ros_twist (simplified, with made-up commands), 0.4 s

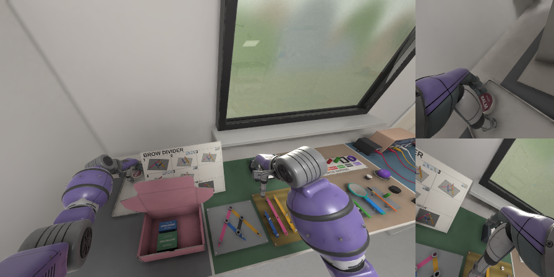R 450 -167 211, 0 0 -100, 100 0 0, 96, tips 15 -12 123, 21 106 124, 4 106 125, -13 107 122. L 584 396 21, 0 0 -100, -99 17 0, 59, tips 15 -10 124, 21 -84 125, 4 -84 125, -13 -84 122. Base. Camera 154 3 635, 77 3 -64, 3 -100 0

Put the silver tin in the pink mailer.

right_twist: {linear: {x: 0.000, y: 0.000, z: 0.000}, angular: {x: 0.00, y: 0.00, z: 0.00}}
right_gripper: {position: 0.096}
right_thumb: {thumb_x: 0.000, thumb_y: 0.000, thumb_z: 0.000}
right_index: {index_x: 0.000, index_y: 0.000, index_z: 0.000}
right_middle: {middle_x: 0.000, middle_y: 0.000, middle_z: 0.000}
right_ring: {ring_x: 0.000, ring_y: 0.000, ring_z: 0.000}
left_twist: {linear: {x: -0.001, y: 0.001, z: 0.000}, angular: {x: 0.00, y: 0.00, z: 0.00}}
left_gripper: {position: 0.052}
left_thumb: {thumb_x: 0.000, thumb_y: -0.014, thumb_z: 0.000}
left_index: {index_x: 0.000, index_y: 0.015, index_z: 0.000}
left_middle: {middle_x: 0.000, middle_y: 0.016, middle_z: 0.000}
left_ring: {ring_x: 0.000, ring_y: 0.014, ring_z: 0.000}
cmd_vel: {linear: {x: 0.000, y: 0.000}, angular: {z: 0.000}}
